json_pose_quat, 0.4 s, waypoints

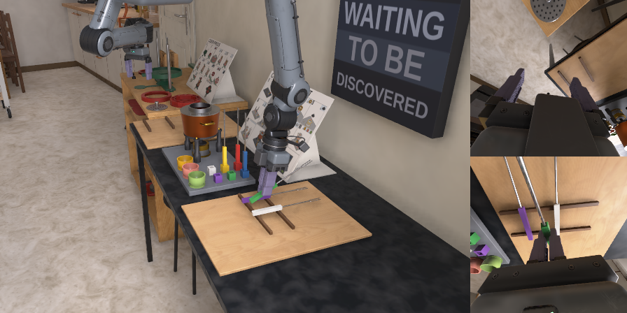R 63 -537 77, -18 2 -98, -11 -99 0, 10. L 101 429 196, 0 0 -100, 50 -87 0, 94. Base. Camera -572 -1331 633, 51 76 -41, 83 -56 1
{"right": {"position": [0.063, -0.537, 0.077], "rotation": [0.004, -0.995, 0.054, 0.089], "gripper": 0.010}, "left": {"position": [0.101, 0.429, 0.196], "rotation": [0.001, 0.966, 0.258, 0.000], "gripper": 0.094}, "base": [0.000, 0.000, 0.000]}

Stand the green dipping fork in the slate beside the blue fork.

{"right": {"position": [0.071, -0.447, 0.098], "rotation": [0.013, -0.985, 0.088, -0.148], "gripper": 0.006}, "left": {"position": [0.100, 0.430, 0.196]}}
